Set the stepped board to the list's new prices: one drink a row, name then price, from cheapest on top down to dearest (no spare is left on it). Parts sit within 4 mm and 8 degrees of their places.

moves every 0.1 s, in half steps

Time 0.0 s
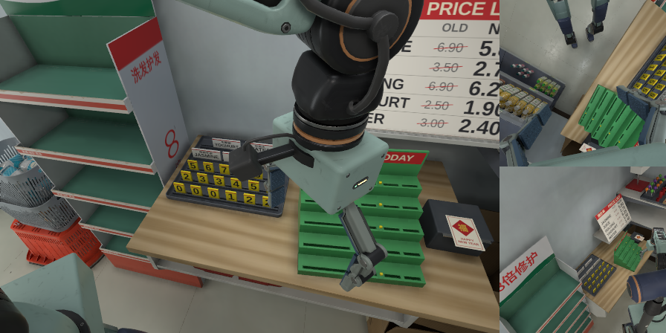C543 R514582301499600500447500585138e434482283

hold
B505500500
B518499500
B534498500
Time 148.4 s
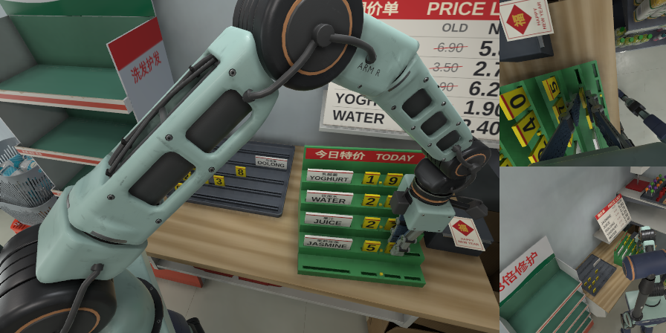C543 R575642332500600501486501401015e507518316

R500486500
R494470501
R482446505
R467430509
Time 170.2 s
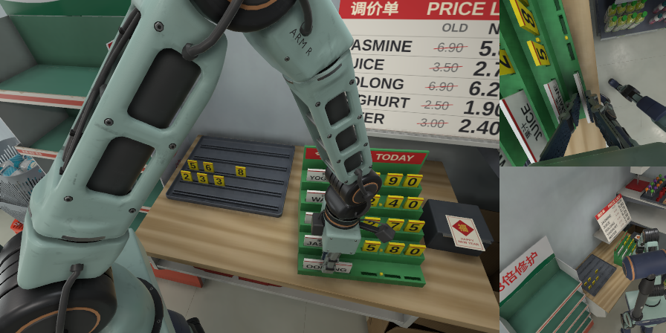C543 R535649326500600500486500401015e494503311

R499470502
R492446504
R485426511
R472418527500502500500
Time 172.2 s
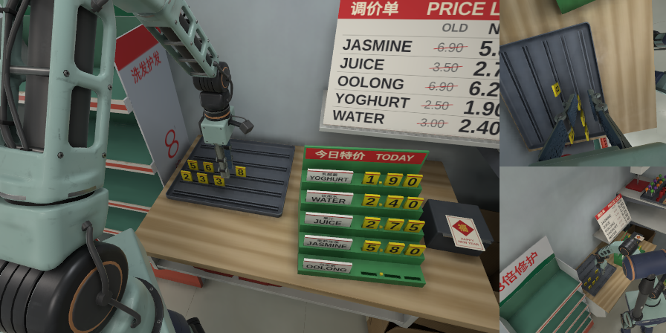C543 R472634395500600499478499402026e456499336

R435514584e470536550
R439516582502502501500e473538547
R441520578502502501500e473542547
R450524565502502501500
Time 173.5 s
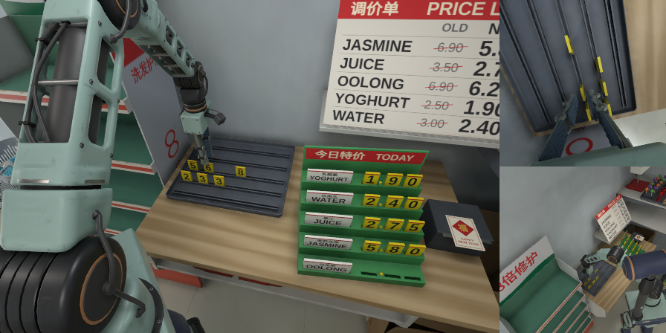C543 R455643418500600500476500403026e447514353

hold
hold
R500508500
R500518500
R500530500
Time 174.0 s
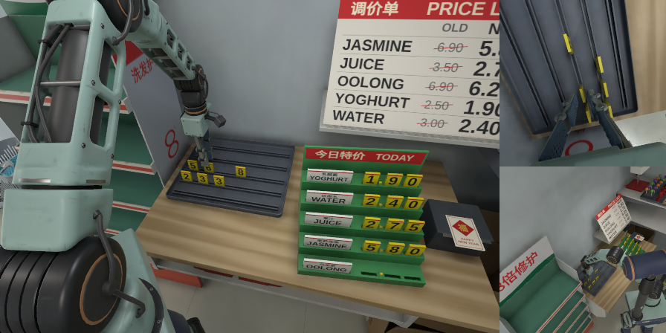C543 R455645418500600500476500403026e447515354

R499534502
R499526502
R500516500500500500474
R500508500
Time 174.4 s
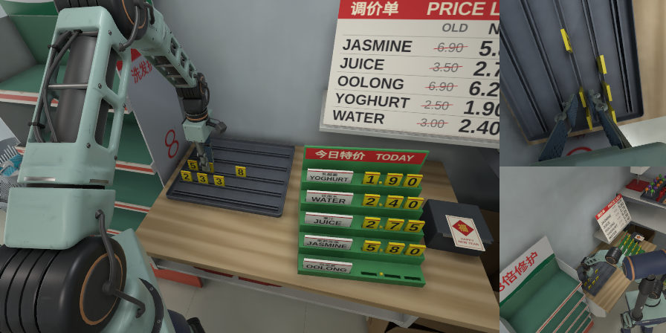C543 R455651418500600500476500403024e447519356

hold
R500502500
hold
hold
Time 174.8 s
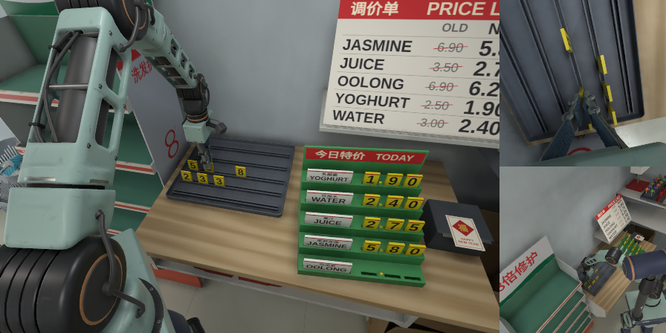C543 R455651419500600500476500403005e447519356

R500486500
R501470498
R506442492
R516422484
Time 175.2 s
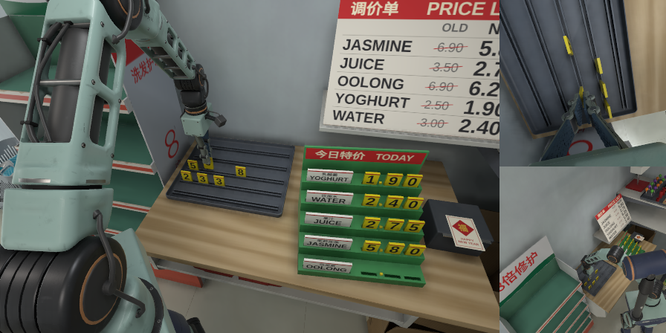C543 R455644418500600500476500403005e447514353

R534416468500498500500e508444450
R551424450
R565440438
R575456428497498501500
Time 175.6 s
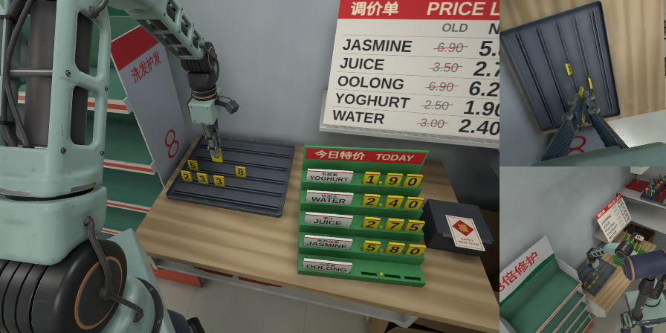C543 R467627406500600501477501403005e451502341

R578468425
R580472424498498499500
R580476424498496499500
R580476424
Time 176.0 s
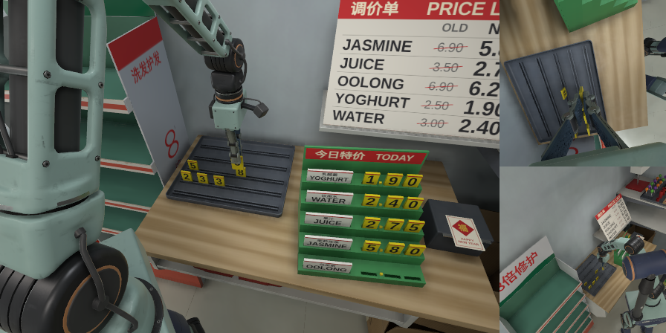C543 R485620389500600501479501402005e458494328

R580476424498498499500e515478454
R581476422498498499500e512480458
R581480422498498499500e516484460
R582486423498498499500e520490465
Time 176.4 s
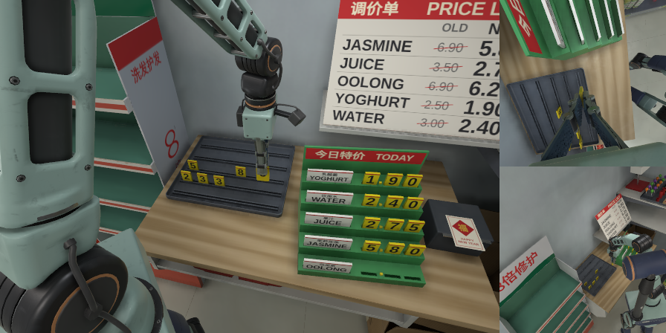C543 R502616372500600501481501402005e461490318

R581490425e521494470
R582494423498498499500
R584500424
R586508426498498499500
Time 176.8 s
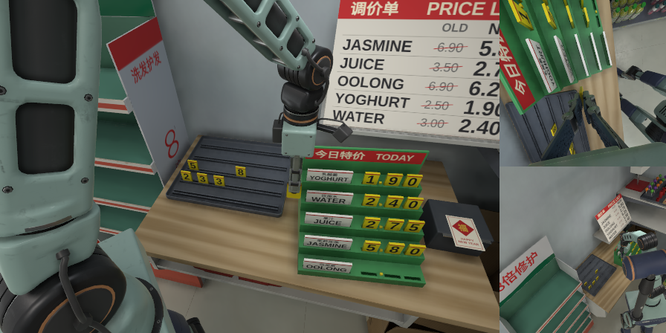C543 R520615355500600500482500402005e467489312

R586516428498496499500
R585522427
R585530430
R583536433501498498500
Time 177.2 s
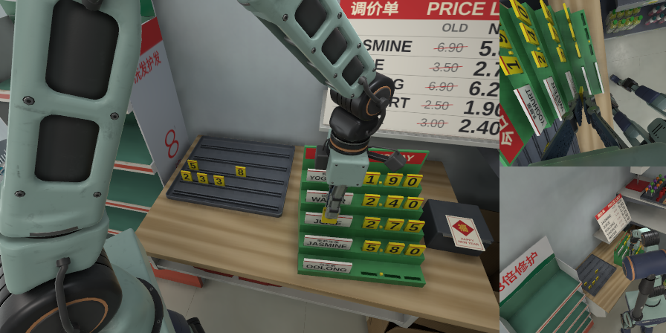C543 R539621340499600500484500401005e478492310

R582542435
R578548437498498499500e560536501
R572558442e562542502
R563566451499498497500e563544497
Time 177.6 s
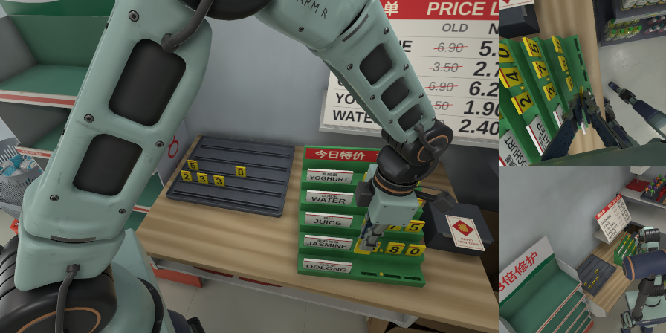C543 R555632327499600500485499401005e492501309

R543568466e555540494
R525562481e545536488
R512540494
R503522499
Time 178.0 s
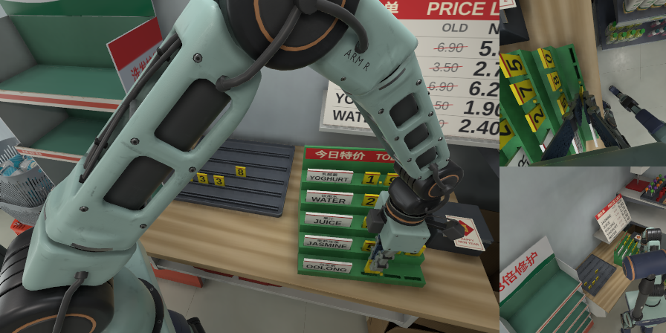C543 R561643323500600500486500401005e502509307

R499510502
R499506502
hold
R500502500
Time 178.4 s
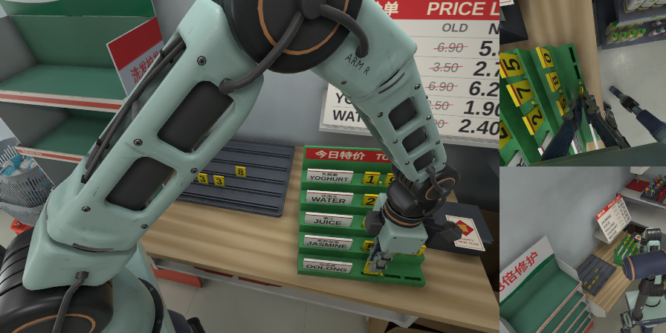C543 R560645323500600500486500401005e503509307

R500502500
hold
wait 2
R499504502
R499510502
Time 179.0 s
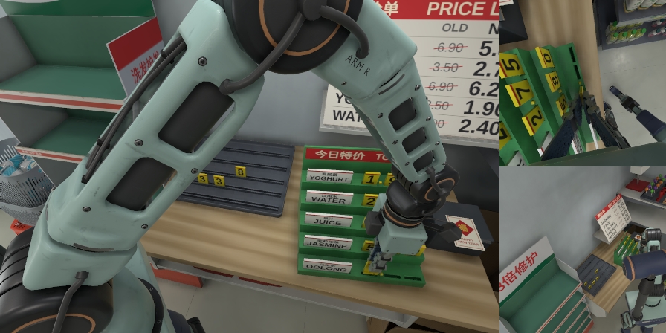C543 R560645323500600500486500401005e503510307

R499512502
R500512500
R500510500
R500510500
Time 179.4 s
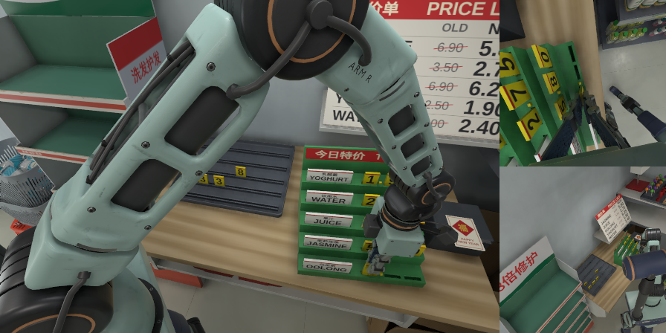C543 R560648323500600500486500401005e504511308

R500510500e510506490
R500512500e512506486
R501508498
hold
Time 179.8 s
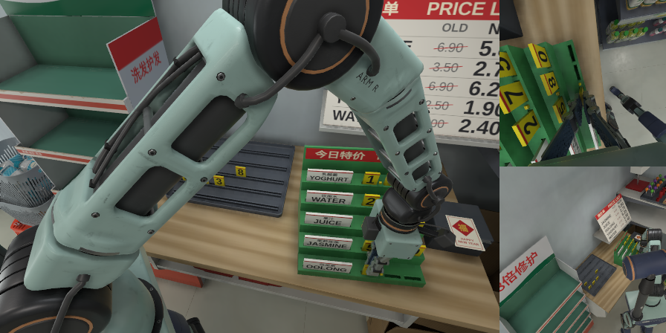C543 R560650323500600500486500401005e506512306

hold
R500502500500500500510
R500502500500500500509
hold
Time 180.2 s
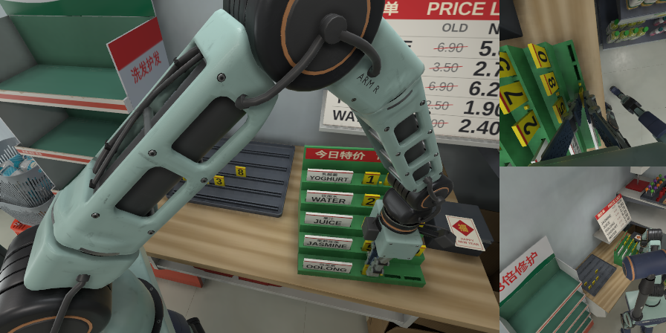C543 R560650323500600500486500401011e506512306

hold
hold
hold
R500486500
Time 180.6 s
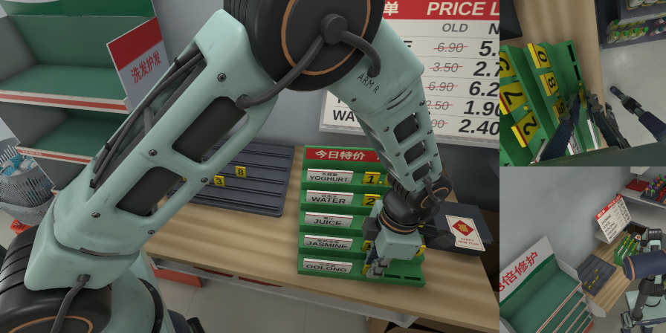C543 R560650323500600500486500401015e506512306

R499468502
R492444504
R480424511
R460418523500502500500
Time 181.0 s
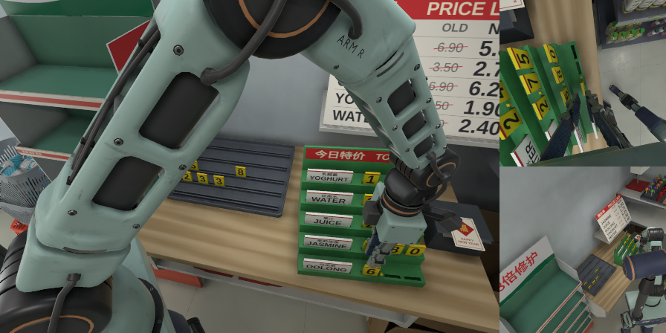C543 R557636325501600500486501401015e500505304

R439426536
R424448547
R414468554499502502511
R407484557
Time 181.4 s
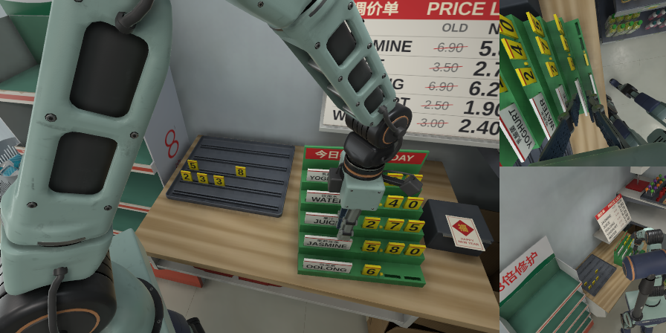C543 R540626336501600500484500401021e485495306

R407492557499502502500
R407494557501502503500e450482519
R407496557501502503500
R406496559
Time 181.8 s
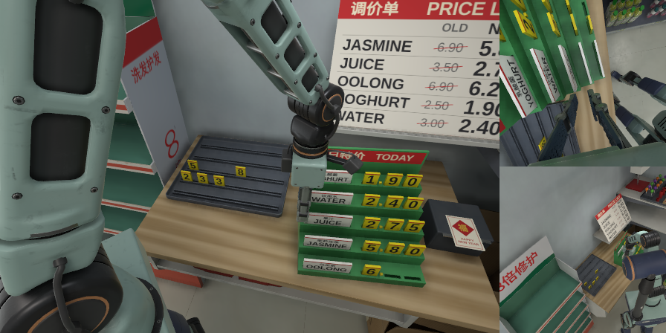C543 R519625348500600500483500402026e474491309

R406498559500502500500
R407500560502504501500
R407504560
R409506561
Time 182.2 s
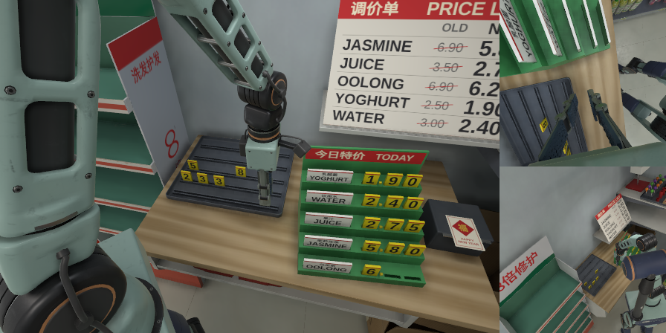C543 R499625361501600500481500402026e465489313

R408508565499502502500
R411510565
R410512567502502501500
R411514565e470512540
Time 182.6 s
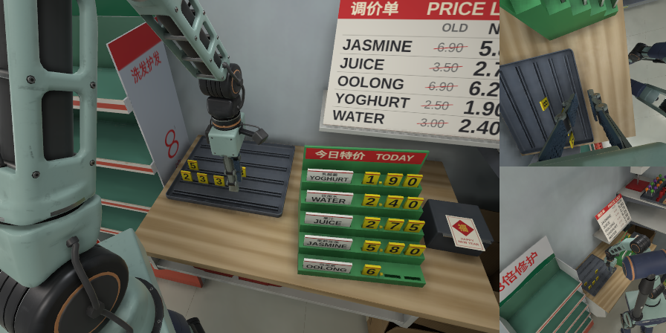C543 R482627374501600499479500402026e460491320

R413516566502502501500e468516546
R413520566
R414522567502502501500
R414522567502504501500
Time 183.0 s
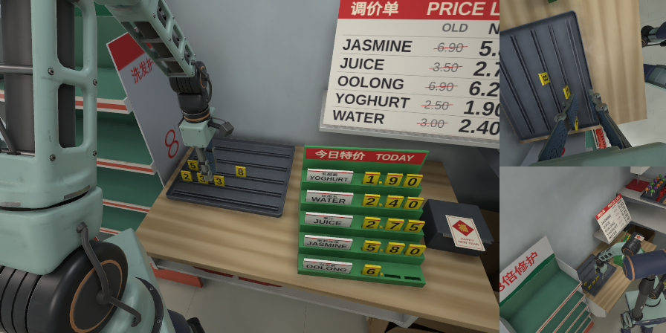C543 R463631388501600499478500402026e453495331

R416522568
R417524567502502501500
R425526560
R437528549
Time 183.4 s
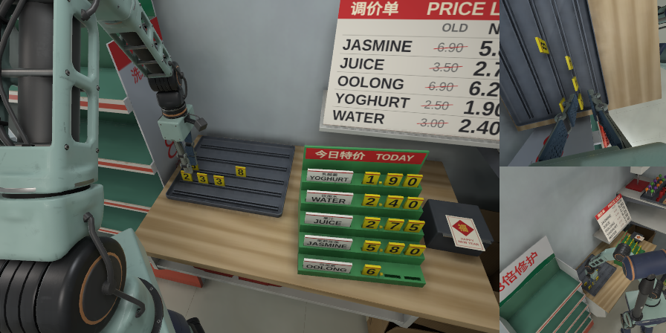C543 R445637403501600499476499403026e445503342

R451530539502502501500
R471524524e482522522
R488516511e490512510
R498508503e498504503
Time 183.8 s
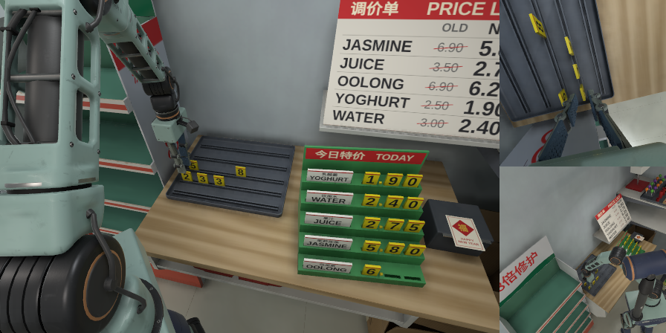C543 R438642408501600499475500403026e441508348

R500504500e499500502
R500504500
hold
hold
hold
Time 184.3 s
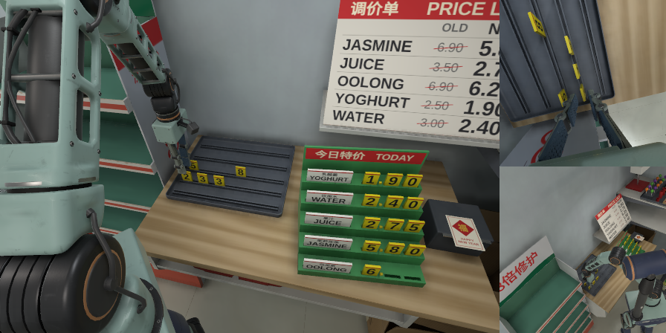C543 R438643409500600500475500403026e441508348

R500508500
R497520501
R497530501
R499536502500498500500
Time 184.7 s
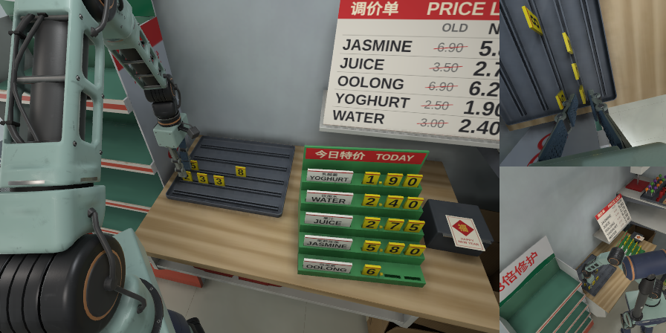C543 R437647409500600500476500403026e441510350

R500528500
R500516500502500501474
R500508500
R500504500500500500500
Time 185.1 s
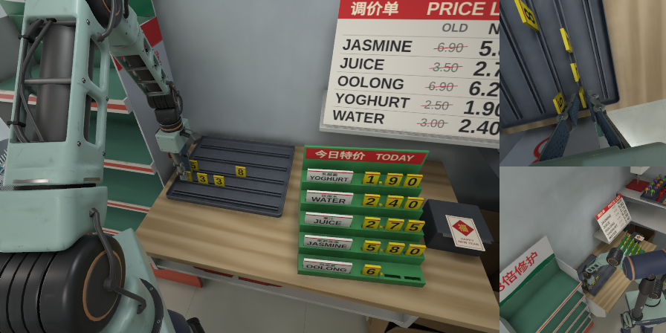C543 R438651409500600500476500403015e441513352

hold
hold
hold
R500488500
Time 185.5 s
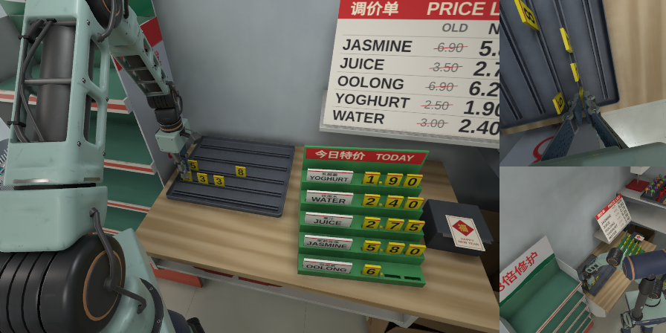C543 R437651409500600500476500403005e441513352

R501470498
R507446493
R516428484
R533422467
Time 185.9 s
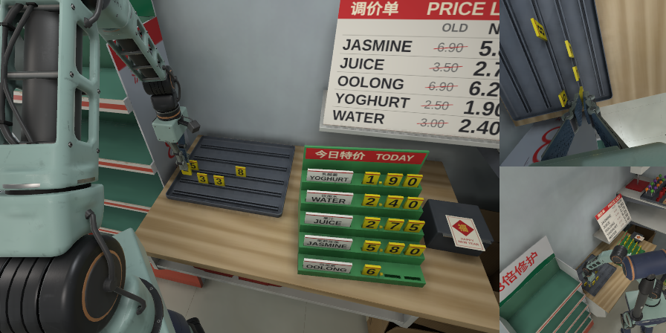C543 R440638406500600501476501403005e443506346

R551428450498498499500
R564446440
R572462431497498501500e525460439
R577474427e524466441
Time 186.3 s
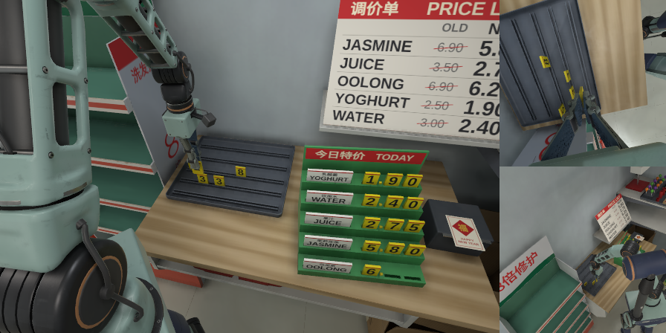C543 R454627392500600501477501403005e448495332

R577478427498498499500e523470445
R578480425498498499500e522472447
R580482427498498499500e519476448
R581486429498498499500
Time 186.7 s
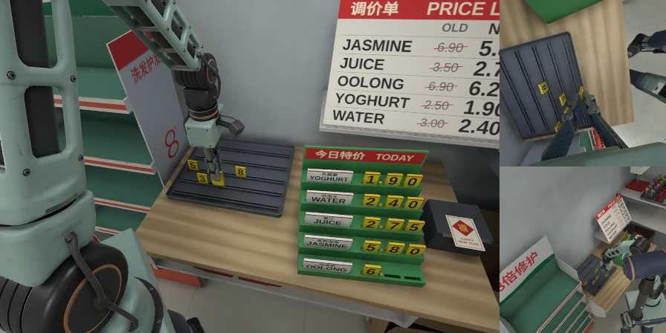C543 R471623376500600501479501402005e453489319

R582486430498498499500
R587488431498498499500
R589492435498498499500
R591496439498498499500
